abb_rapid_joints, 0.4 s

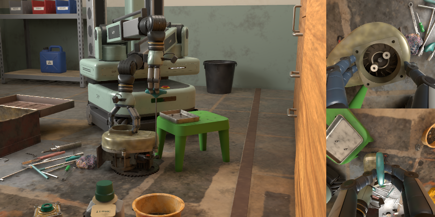R joints 5 95 186 -2 -94 33, 655 -233 339, 2 -3 -100, 79 -62 3, 10, tips 0 -14 145, 12 13 146, -12 12 147. L joints -45 79 226 1 -68 78, 526 -316 166, 13 -14 -98, -83 -55 -3, 96, tips 0 57 145, 12 -58 146, -12 -55 145. Torso joints 18. Camera 1989 -900 585, -87 45 -21, 46 89 0
T_ROB_R: MoveAbsJ [5.2,95.2,185.6,-1.9,-94.1,32.7], vmax, fine, tool0;
T_ROB_R: g_MoveTo 9.6;
T_ROB_R: Set_thumb [0.0,-14.2,144.7];
T_ROB_R: Set_index [11.5,12.7,146.1];
T_ROB_R: Set_middle [-11.5,12.4,146.6];
T_ROB_L: MoveAbsJ [-45.3,79.2,225.7,0.7,-68.2,78.5], vmax, fine, tool0;
T_ROB_L: g_MoveTo 96.4;
T_ROB_L: Set_thumb [0.0,57.1,144.6];
T_ROB_L: Set_index [11.5,-57.9,146.3];
T_ROB_L: Set_middle [-11.5,-55.0,145.5];
Set_torso [17.8];

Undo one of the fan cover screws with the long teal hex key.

T_ROB_R: MoveAbsJ [5.2,95.3,186.1,-1.8,-94.2,32.7], vmax, fine, tool0;
T_ROB_R: g_MoveTo 0.0;
T_ROB_R: Set_thumb [0.0,13.3,129.3];
T_ROB_R: Set_index [11.5,-11.2,133.2];
T_ROB_R: Set_middle [-11.5,-11.3,134.7];
T_ROB_L: MoveAbsJ [-45.3,78.3,227.8,0.9,-67.4,78.3], vmax, fine, tool0;
T_ROB_L: g_MoveTo 74.5;
T_ROB_L: Set_thumb [0.0,25.1,143.0];
T_ROB_L: Set_index [11.5,-32.8,146.8];
T_ROB_L: Set_middle [-11.5,-28.5,145.3];
